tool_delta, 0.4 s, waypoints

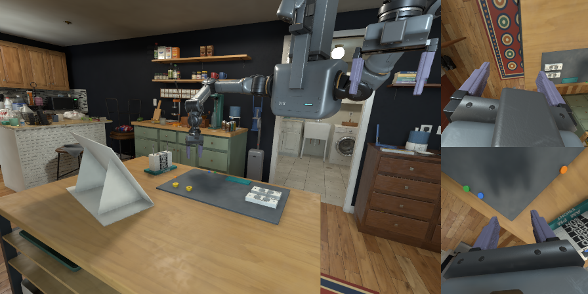R -139 325 1133, -1 100 0, -90 -1 -43, 62. L 336 -38 432, 0 100 0, -73 0 69, 94. Base. Camera 432, 1 23 97, 100 -5 0

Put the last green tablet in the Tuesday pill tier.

R539432531501501446500 L500500500 B500500500
